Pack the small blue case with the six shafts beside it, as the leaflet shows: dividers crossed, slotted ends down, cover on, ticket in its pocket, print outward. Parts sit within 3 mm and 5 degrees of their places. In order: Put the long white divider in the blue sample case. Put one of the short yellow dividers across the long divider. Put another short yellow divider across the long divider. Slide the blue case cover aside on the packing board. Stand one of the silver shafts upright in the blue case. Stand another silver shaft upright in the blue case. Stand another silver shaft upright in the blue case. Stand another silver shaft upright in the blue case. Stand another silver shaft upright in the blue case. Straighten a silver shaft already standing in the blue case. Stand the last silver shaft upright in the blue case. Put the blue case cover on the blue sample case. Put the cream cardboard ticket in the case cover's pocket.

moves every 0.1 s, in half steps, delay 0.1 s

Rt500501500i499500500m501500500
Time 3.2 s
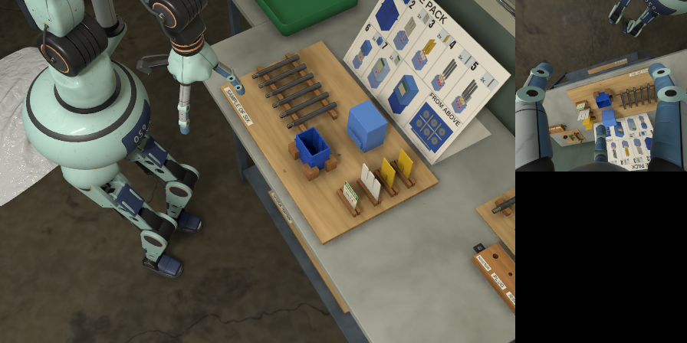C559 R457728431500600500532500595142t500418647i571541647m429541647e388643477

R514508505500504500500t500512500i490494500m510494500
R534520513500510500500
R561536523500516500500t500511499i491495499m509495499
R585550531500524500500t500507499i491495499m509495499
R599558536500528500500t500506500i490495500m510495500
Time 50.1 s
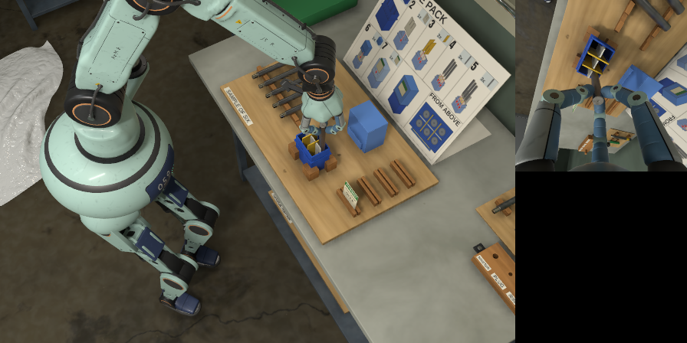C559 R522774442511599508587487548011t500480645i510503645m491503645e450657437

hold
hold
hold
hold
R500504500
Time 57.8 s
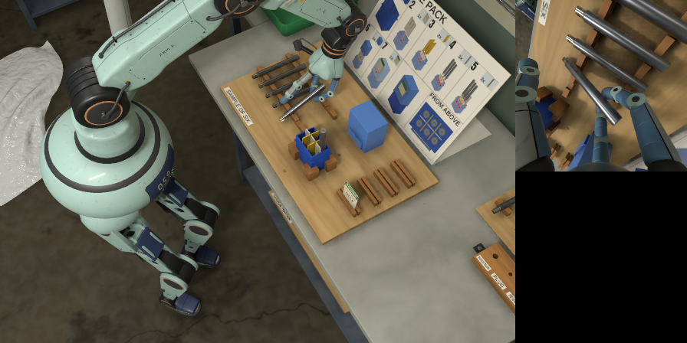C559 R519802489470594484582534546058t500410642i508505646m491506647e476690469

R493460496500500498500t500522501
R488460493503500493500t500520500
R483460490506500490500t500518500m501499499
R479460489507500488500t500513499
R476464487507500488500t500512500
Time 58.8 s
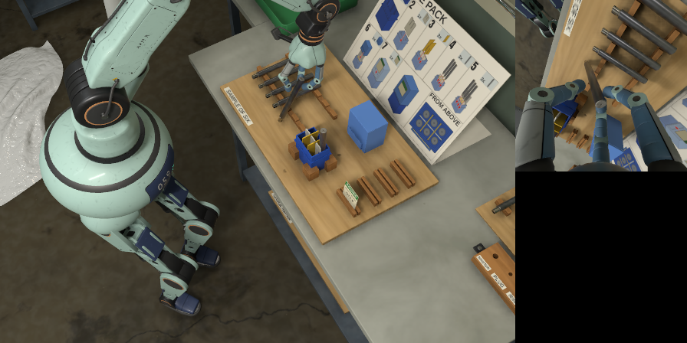C559 R509784484486599493586515548022t500467647i510506647m490506647e459666459

R474486486507500488500t500512500
R476490487507500488500t500512500
R479492489505500488500t500500499i497498498m503498498
R486494491504500493500t500503497i489493494m510493494
Rt500509494i482488488m517489489
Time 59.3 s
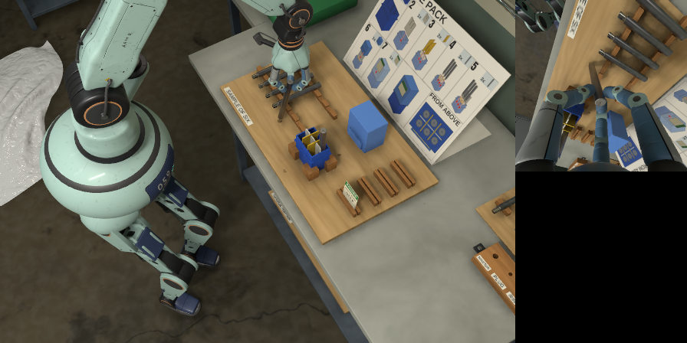C559 R502781480499600499587501549013t500481647i510507647m490507647e448657454

Rt500515492i480489486m519489487
Ri483490488m518491488
Rm516490489
hold
R500488500
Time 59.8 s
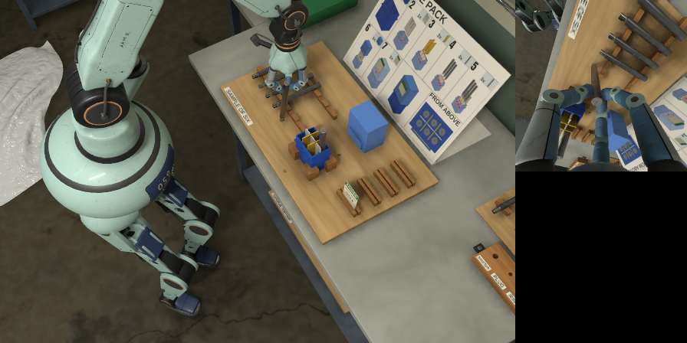C559 R502780480500600501587500549008t500479646i506504645m493505645e447656453

R504464499
R514436490500498500500
R534408471500492500500
R555398454500486500500
R566402441498484500500t500515493i485490489m515489489
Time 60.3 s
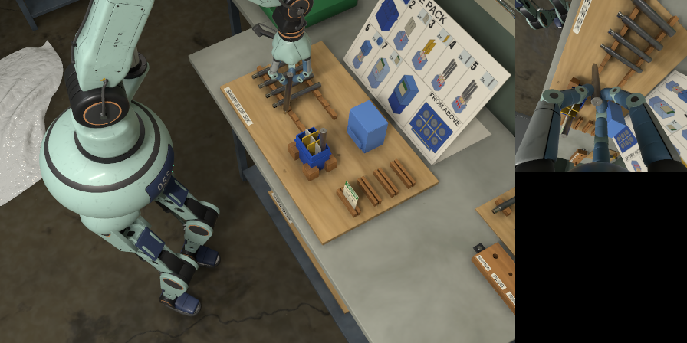C559 R505768477500600501586500551008t500479646i506504645m493505645e442653450

R567426429498484500500
R566458415500484500500
R554488417500486500500
R537500438498490500500
R520502462498494500500i485489489m514488489
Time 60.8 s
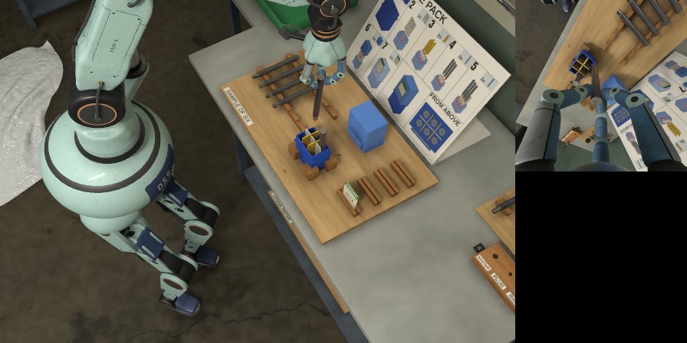C559 R522751457500600501578500563008t500479646i506504645m493504645e445654443

R507502484
hold
hold
hold
Rt500516492i486489490m514488490
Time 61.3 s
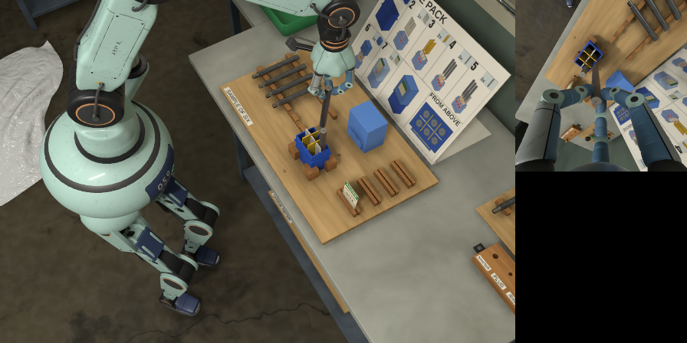C559 R525752452499600501576500565008t500479646i506503645m493504645e447655442

hold
hold
R490500492501500496500
R479500482504500491500
R475504479506500490500
R477512483506500492500
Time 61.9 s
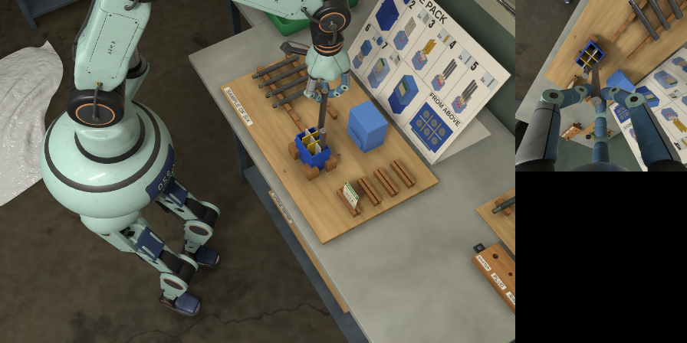C559 R522752450504600502576496565008t500479646i506503645m493503645e443653441

R488520491
R497524497i487489490m513488490
R500526500
R498526500
R496528499
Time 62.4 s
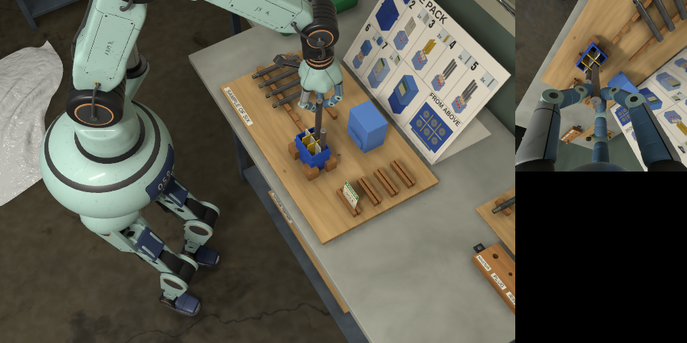C559 R520759448506600505575492565008t500478646i506503645m493503645e442652440

R496536499
R498556499
R500570500m512487490
R500562502
R500544502500500498500
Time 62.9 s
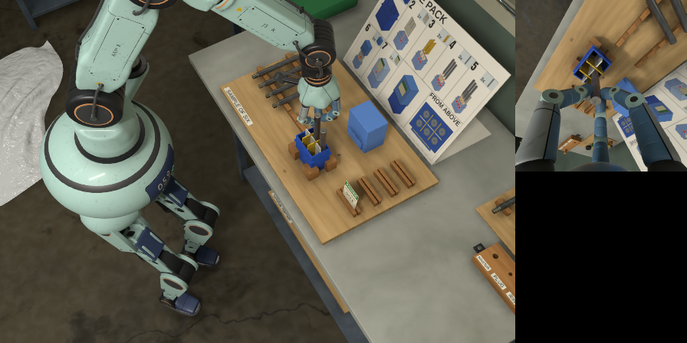C559 R519773448506600505576493565008t500478646i506502645m493503645e448656440

R500522500i488489491
hold
hold
hold
hold
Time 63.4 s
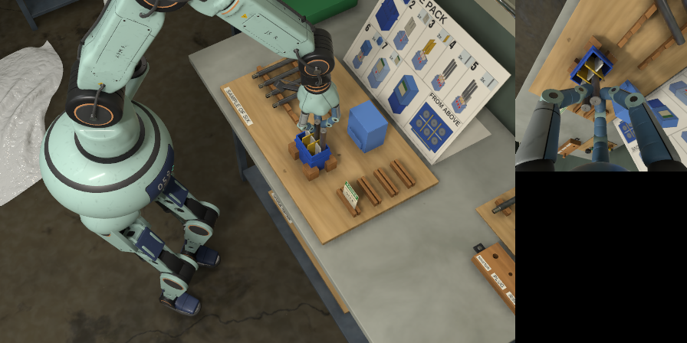C559 R520777448507600505575492565008t500478646i506502645m493503645e451658440

R500506500
R500512502500502502500
hold
R500502500i489490491m511487490
hold
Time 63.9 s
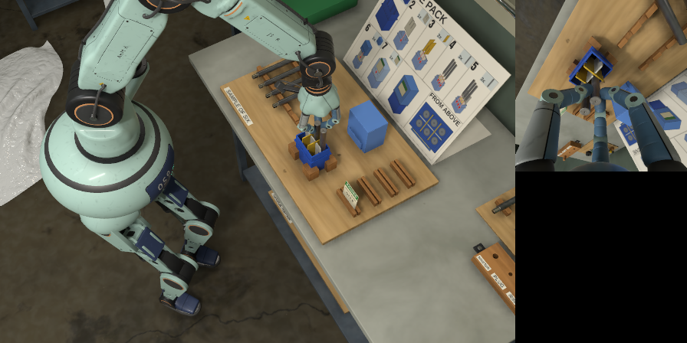C559 R520779448506600505576492564008t500478646i506502645m493503645e452659440

hold
Rt500498499i504503500m497501500
Rt500487502m496503500
Rt500485503i504503500m496503500
Rt500485503i504503500m496503500
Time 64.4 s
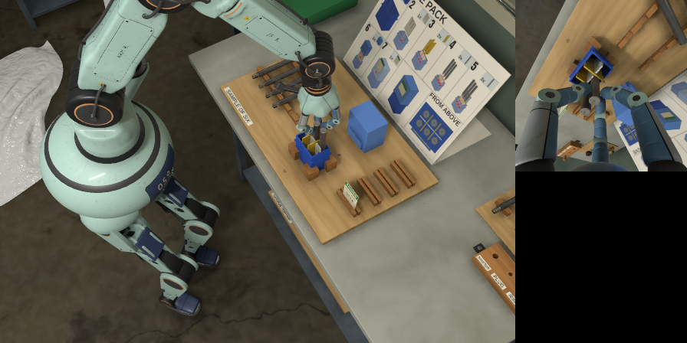C559 R520779448506600505576492564017t500471647i509504645m490504645e452659440

Rt500485502i505504501m496503500
Rt500485501i506504502m495504501
Rt500485500i505504502m494504502
Rt500485499
Rt500485498m497502501
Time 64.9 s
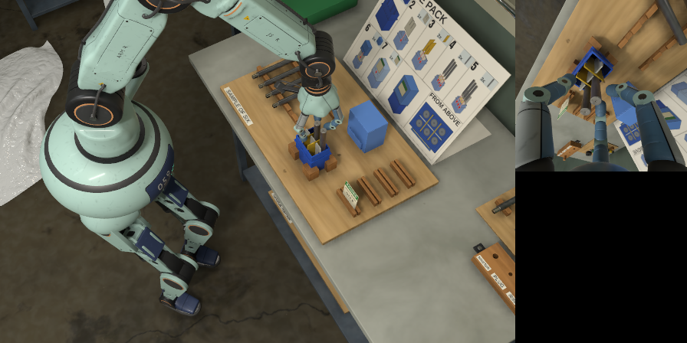C559 R520779448506600505576492564043t500448650i516509646m484509646e452659440

Rt500485497
Rt500485497
Rt500487497
R500498500t500490498
R500482500t500492498
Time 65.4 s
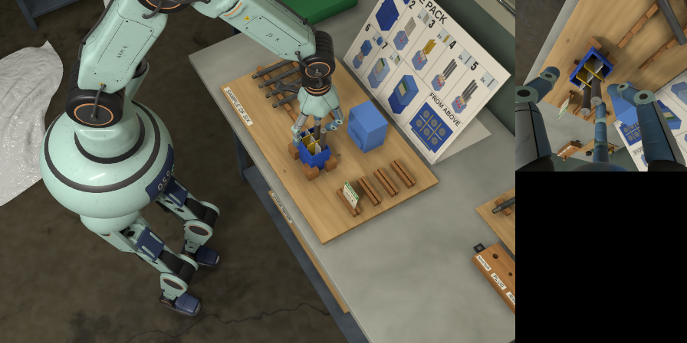C559 R520779448506600505576492564060t500425646i516510647m482510646e452659440

R499464506t500494499
R494462534499502502500t500495499
R487472567499506506500t500495499
R482492597498510509500t500495499
R479512610498512511500t500495498
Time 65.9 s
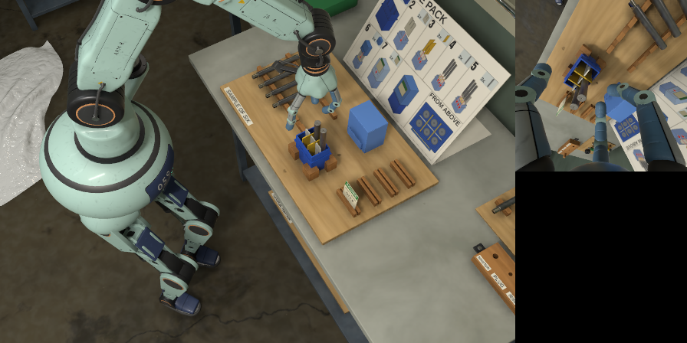C559 R518772458504600504578495562067t500416644i516510647m482510646e449656443

R481534611498512511500t500495498
R484554605498512511500t500495498
R487572592498510509500
R492582578500510508500t500497499
R493586565499508506500t500497499
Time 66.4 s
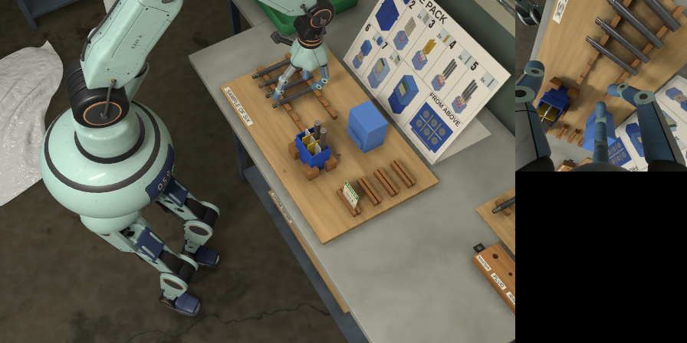C559 R513785486494600501585504553072t500409641i516510647m482510646e457663456

R496582552499506504500t500497499
R497564538501506504500t500496499
R497538523t500496498
R498518511t500495497
R499506502500500500500t500493496
